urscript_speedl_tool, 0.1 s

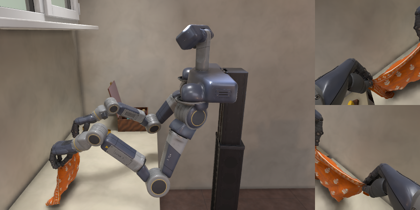R -404 513 1113, -34 93 -16, -91 -36 -19, 0, tips 15 36 125, 21 50 125, 4 50 127, -13 47 122, -27 48 110. L -397 514 875, -35 93 13, 93 36 -10, 0, tips 16 -38 124, 22 -50 126, 5 -47 125, -13 -47 122, -27 -49 110. Base. Camera 1542, 0 29 96, 100 0 0

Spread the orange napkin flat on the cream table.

speedl(in_tool([0.015, 0.038, -0.102, -0.13, 0.01, 0.11]), a=5) # right
rq_move(255) # right
set_thumb([0.000, 0.000, 0.000]) # right
set_index([0.000, 0.000, 0.000]) # right
set_middle([0.000, 0.000, 0.000]) # right
set_ring([0.000, 0.000, 0.000]) # right
set_little([0.000, 0.000, 0.000]) # right
speedl(in_tool([0.005, -0.036, -0.099, 0.20, -0.04, -0.05]), a=5) # left
rq_move(255) # left
set_thumb([0.000, 0.000, 0.000]) # left
set_index([0.000, 0.000, 0.000]) # left
set_middle([0.000, 0.000, 0.000]) # left
set_ring([0.000, 0.000, 0.000]) # left
set_little([0.000, 0.000, 0.000]) # left
set_base([0.000, 0.000, 0.00])
